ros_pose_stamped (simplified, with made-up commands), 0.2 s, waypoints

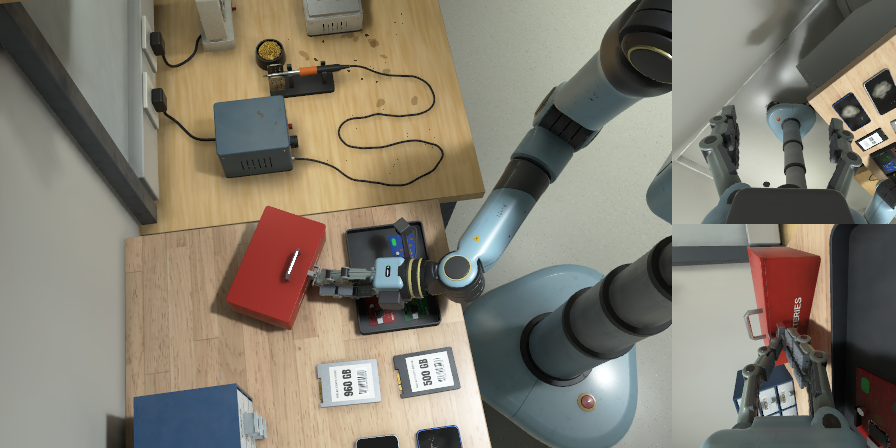R 378 -472 49, 51 -80 -32, -15 29 -95, 5. L 596 95 205, 0 0 -100, 0 -100 0, 104. Camera 609 -258 1061, -30 -24 -93, -61 79 -1
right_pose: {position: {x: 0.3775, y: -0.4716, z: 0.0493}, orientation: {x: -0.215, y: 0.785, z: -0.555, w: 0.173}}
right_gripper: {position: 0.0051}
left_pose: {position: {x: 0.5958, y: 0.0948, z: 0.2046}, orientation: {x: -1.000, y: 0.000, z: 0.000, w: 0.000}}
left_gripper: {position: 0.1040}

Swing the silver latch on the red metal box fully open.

right_pose: {position: {x: 0.3779, y: -0.4718, z: 0.0479}, orientation: {x: -0.208, y: 0.787, z: -0.551, w: 0.183}}
right_gripper: {position: 0.0171}
left_pose: {position: {x: 0.5959, y: 0.0942, z: 0.2046}, orientation: {x: -1.000, y: 0.000, z: 0.000, w: 0.000}}
